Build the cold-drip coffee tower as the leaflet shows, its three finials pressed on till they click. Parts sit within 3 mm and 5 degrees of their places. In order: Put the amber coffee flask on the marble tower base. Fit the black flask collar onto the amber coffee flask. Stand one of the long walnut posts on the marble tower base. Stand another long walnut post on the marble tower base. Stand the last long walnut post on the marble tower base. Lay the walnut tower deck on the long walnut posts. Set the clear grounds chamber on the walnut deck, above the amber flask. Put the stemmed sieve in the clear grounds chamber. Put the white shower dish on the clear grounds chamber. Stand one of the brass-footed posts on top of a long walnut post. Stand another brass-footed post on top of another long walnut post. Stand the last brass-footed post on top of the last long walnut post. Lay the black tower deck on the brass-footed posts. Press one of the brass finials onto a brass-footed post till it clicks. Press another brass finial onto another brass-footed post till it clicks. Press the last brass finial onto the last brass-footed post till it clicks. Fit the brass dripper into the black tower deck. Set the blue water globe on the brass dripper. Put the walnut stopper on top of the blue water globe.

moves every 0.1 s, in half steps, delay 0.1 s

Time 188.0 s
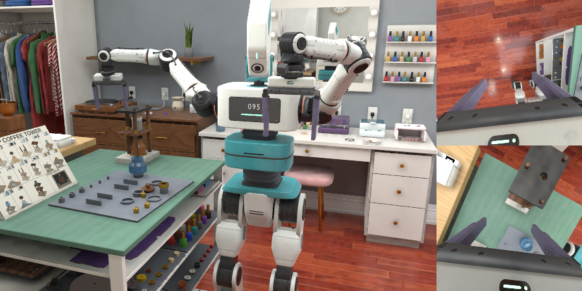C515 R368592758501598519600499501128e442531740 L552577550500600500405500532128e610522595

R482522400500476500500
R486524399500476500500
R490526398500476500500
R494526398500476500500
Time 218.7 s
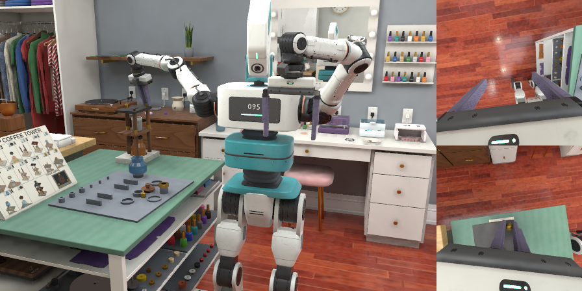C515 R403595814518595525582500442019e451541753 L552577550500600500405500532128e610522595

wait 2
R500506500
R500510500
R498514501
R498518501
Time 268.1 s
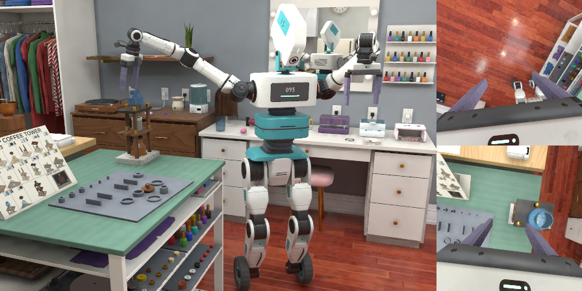C515 R386568771480598508535499594094e462531797 L655577703500600500402500480128e683522772

R503544404500472506500
R508546406500472506500
R513548409498472507500
R513550411498474507500
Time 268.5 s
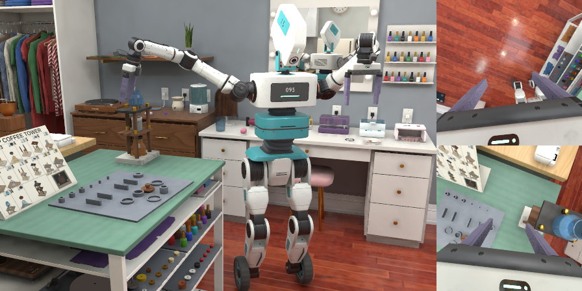C515 R388580747473596504511499599094e460533793 L655577703500600500402500480128e683522772

R517552409498474505500
R520554411499474504500e494512477
R523554414500474506500
R526554415498474507500
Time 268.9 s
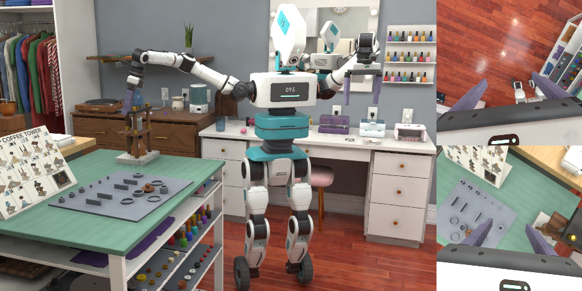C515 R392592727469595498491499600094e458537789 L655577703500600500402500480128e683522772

R528556416498474505500
R531558417498476505500
R533560419498476505500
R536560422498476505500
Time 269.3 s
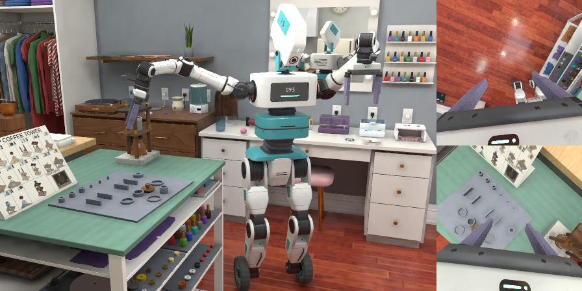C515 R399605708466594491472499596094e456542783 L655577703500600500402500480128e683522772

R537560424495476504500e496522470
R538562426495476504500e496526470
R541564429498476505500e495534466
R542568431498478505500
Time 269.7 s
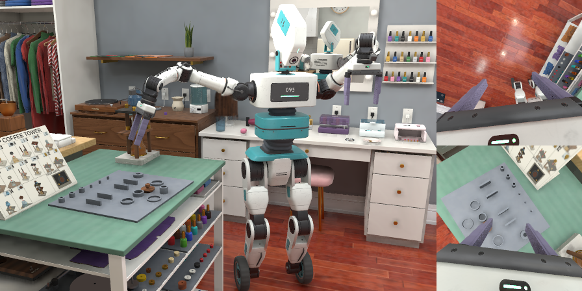C515 R407619692465592483455499589094e455548775 L655577703500600500402500480128e683522772

R543570434497480503500
R542572439495480504500
R538574445495480504500
R534574452496484501500
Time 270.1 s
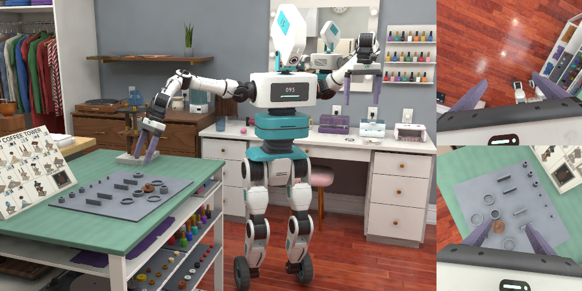C515 R417635678465591476441499581094e454556767 L655577703500600500402500480128e683522772

R524568466498488501500
R516554478498492501500
R507536489
R503522497
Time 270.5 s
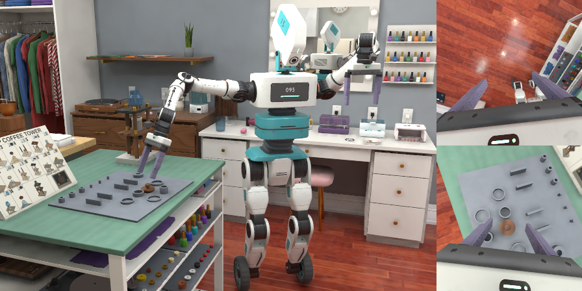C515 R422649672466590473435499576094e457559759 L655577703500600500402500480128e683522772

R502510499
R500504500
hold
hold
hold
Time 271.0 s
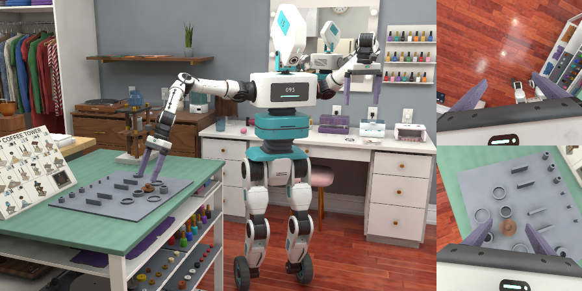C515 R422651671467590472435500576094e457560758 L655577703500600500402500480128e683522772

R498514501500500500460
R498528501500500500460
R497534499500500500460
R497532499
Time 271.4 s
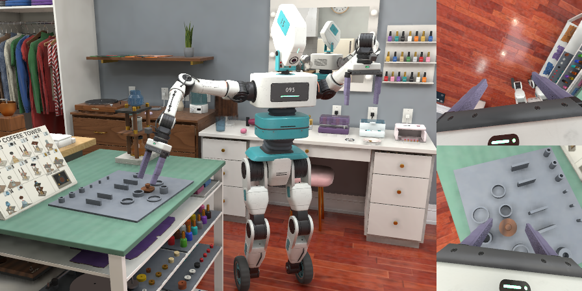C515 R422654672467590472435500576094e458560757 L655577703500600500402500480128e683522772

R500526500498500501463
R500518500
hold
R500502500
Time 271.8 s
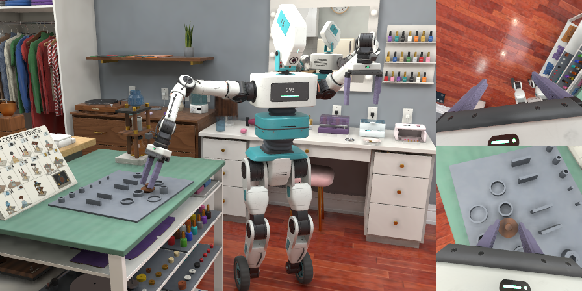C515 R421660671466590472435500576054e459562754 L655577703500600500402500480128e683522772

hold
hold
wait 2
R500500500502500499475
hold
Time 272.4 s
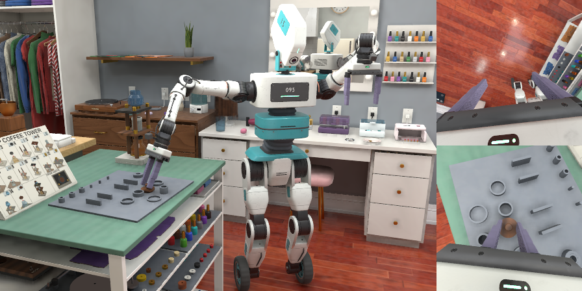C515 R421660671466590471435500576040e459562754 L655577703500600500402500480128e683522772

hold
hold
R500500500498500501494
hold
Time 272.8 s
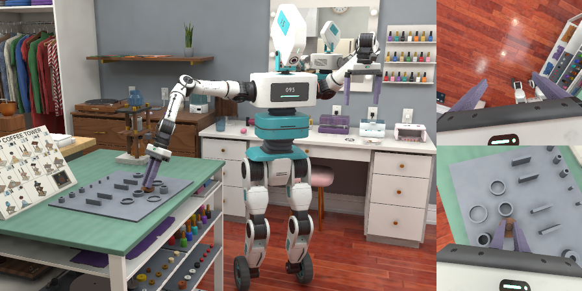C515 R421660671467590472435500576021e459562754 L655577703500600500402500480128e683522772

hold
R500484500
R501462502
R499438509502502499500
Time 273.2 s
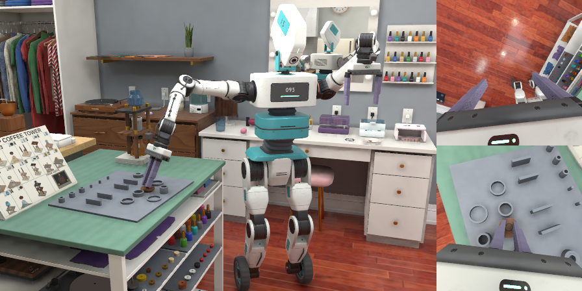C515 R421659671466590471435500576021e458562755 L655577703500600500402500480128e683522772

R495422517502506499500
R491424529500512500500
R490434537501516502500e486490545
R488438544501518502500e497462533
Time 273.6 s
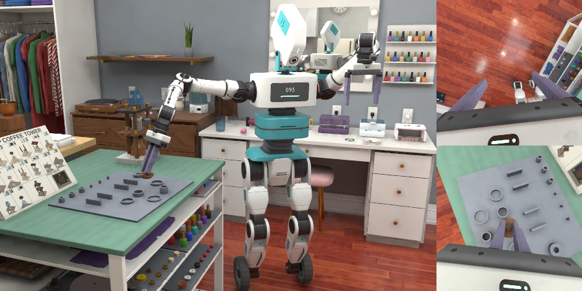C515 R420643675466590473439501579021e454560764 L655577703500600500402500480128e683522772

R483430555502522499500e505440534
R481424568502528499500
R478426577502532499500
R478426582502532499500
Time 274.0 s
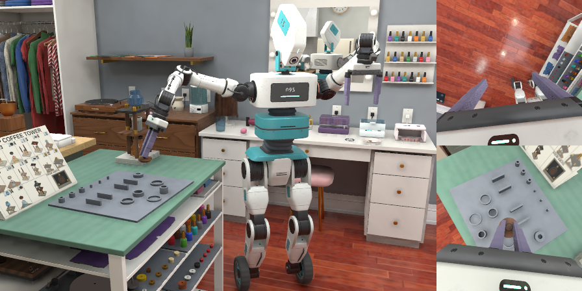C515 R417628686461590479453500588021e455550773 L655577703500600500402500480128e683522772

R478428584502532499500
R478430584502534499500
R478432584502536499500e524448538
R479432586502536499500
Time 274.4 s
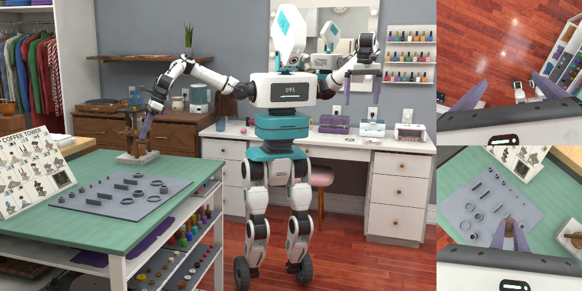C515 R412612705458590489476500597021e458537784 L655577703500600500402500480128e683522772

R480434588500536500500
R478436588500536500500
R478436588502536499500
R478438588502536499500
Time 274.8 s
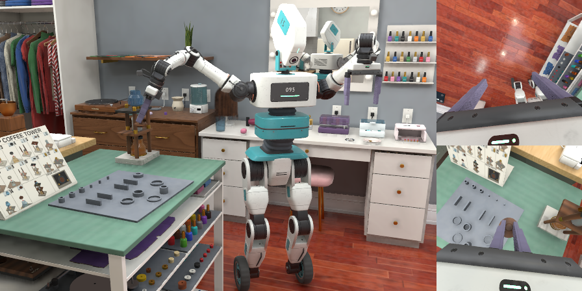C515 R407597724456590500503501600021e463529794 L655577703500600500402500480128e683522772

R478440588503536501500e515486531
R478442590503536501500e505502534
R478444590500536500500e506500530
R478444590500536500500
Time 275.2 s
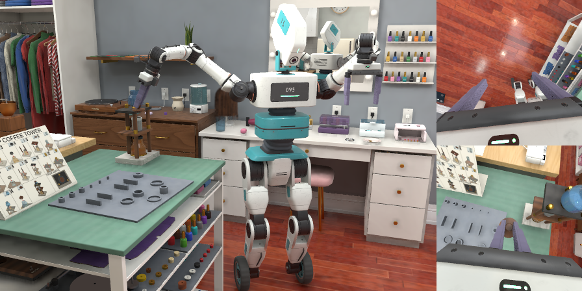C515 R403585741458590512527500596021e466526801 L655577703500600500402500480128e683522772

R480446589502538499500
R480450589502538499500
R480452589503536501500
R480454589501536502500
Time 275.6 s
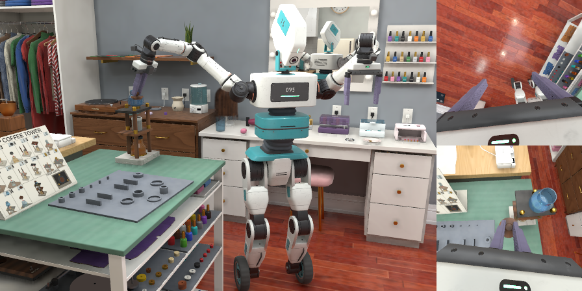C515 R398573761463590523553500585021e468524805 L655577703500600500402500480128e683522772

R480456589501536502500
R480460589502536499500
R481468585502534499500e499498484
R483478580503532501500e498498482
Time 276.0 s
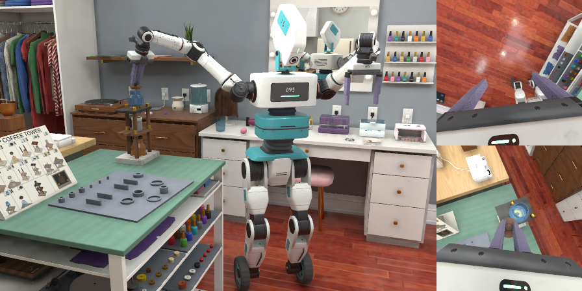C515 R393562784472590533577500564021e469523805 L655577703500600500402500480128e683522772

R488492568503528501500e494504489
R490506550501522502500e491510499
R491516529501512502500e494508506
R497520510
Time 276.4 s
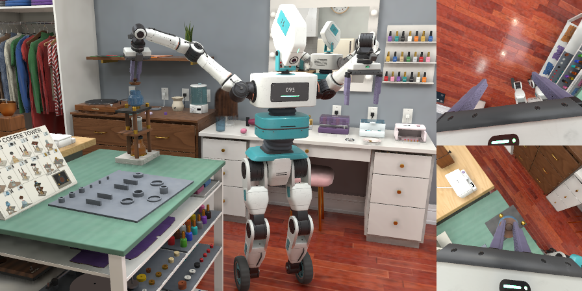C515 R390560799480590538589500546021e468524803 L655577703500600500402500480128e683522772

R500512500
hold
hold
hold
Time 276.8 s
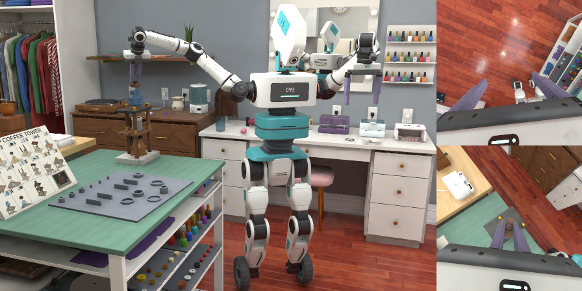C515 R389563800480590539589501545021e468525804 L655577703500600500402500480128e683522772

R500500500
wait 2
R500514500
R501526502
R501526502
R500520500
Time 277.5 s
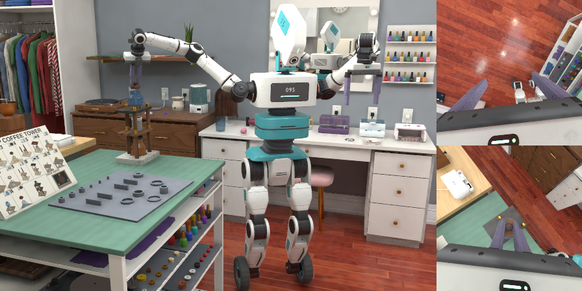C515 R389565800480590539589500545021e468525806 L655577703500600500402500480128e683522772

R500516500
R500510500
R500504500
hold
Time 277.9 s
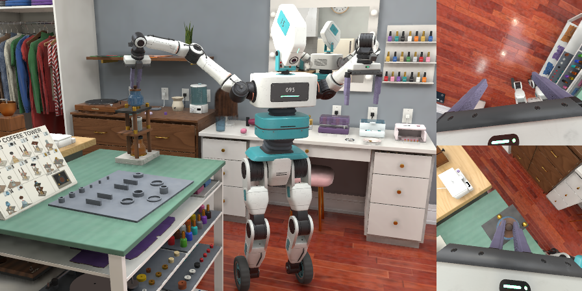C515 R389569800480590539589500545021e467526808 L655577703500600500402500480128e683522772

hold
R500500500500500500511
hold
hold
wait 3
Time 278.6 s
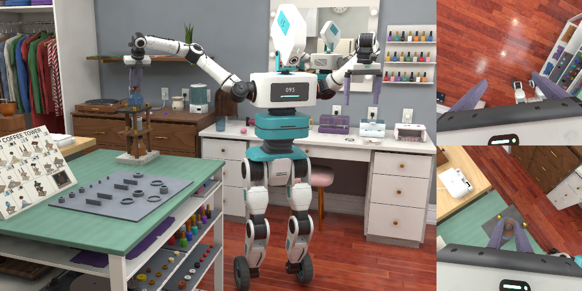C515 R389569800480590539589500545032e467526808 L655577703500600500402500480128e683522772

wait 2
R500488500500500500538
R500476500
R502464499
R502458499
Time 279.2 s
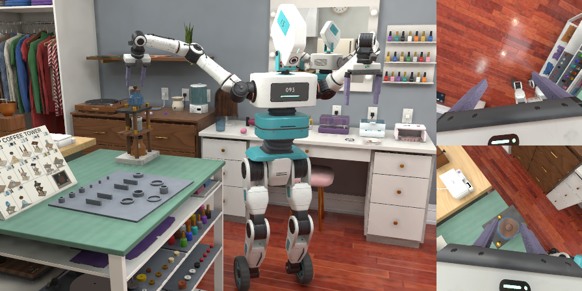C515 R389567800480590539589501545070e468526807 L655577703500600500402500480128e683522772

R500456500
R500458500
R500468500
R498480501
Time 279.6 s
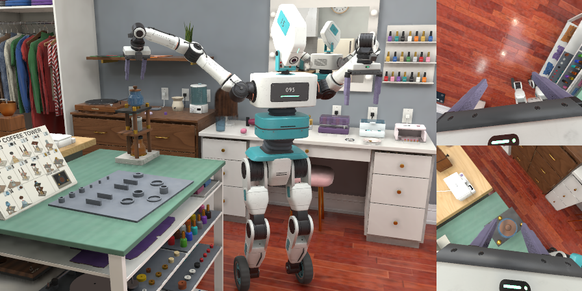C515 R389557800480590539589500545070e467524801 L655577703500600500402500480128e683522772

R498490501
hold
hold
hold
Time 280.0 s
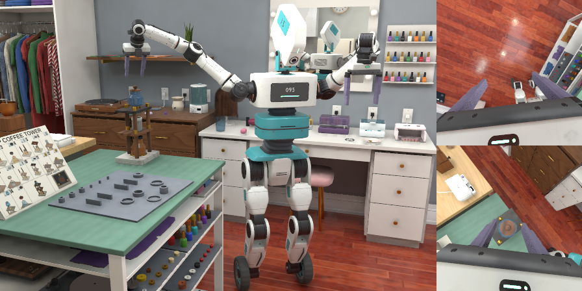C515 R389554800480590539589500545070e467524798 L655577703500600500402500480128e683522772

hold
hold
hold
hold
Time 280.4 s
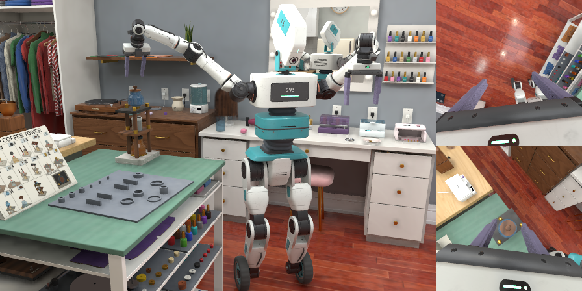C515 R389554800480590539589500545070e467524798 L655577703500600500402500480128e683522772

hold
hold
hold
hold
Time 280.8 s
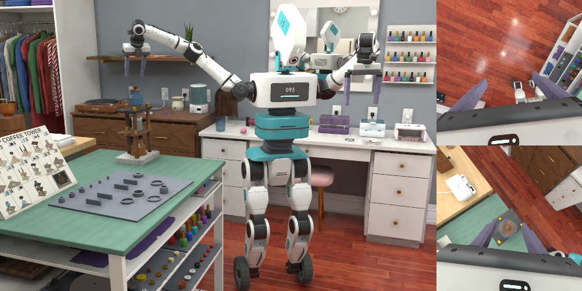C515 R389554800480590539589500545070e467524799 L655577703500600500402500480128e683522772

done
